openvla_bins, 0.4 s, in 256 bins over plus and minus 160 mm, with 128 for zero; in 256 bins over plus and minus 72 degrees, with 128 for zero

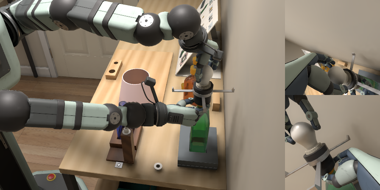R 164 23 831, 67 -33 67, 74 41 -53, 15, tips 12 20 104, 14 58 105, 6 38 52, -9 37 46. L 164 -60 768, 6 77 63, -61 53 -59, 58, tips 13 -4 105, 20 -75 105, 5 -75 105, -8 -34 55. Base. Camera 1545, -5 -77 -64

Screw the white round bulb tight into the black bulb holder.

128 128 128 128 128 128 1 128 127 128 128 129 128 128 128 128 128 128 129 127 128 127 128 129 129 148 128 123 128 128 133 128 128 134 128 128 128 128 128 128 128
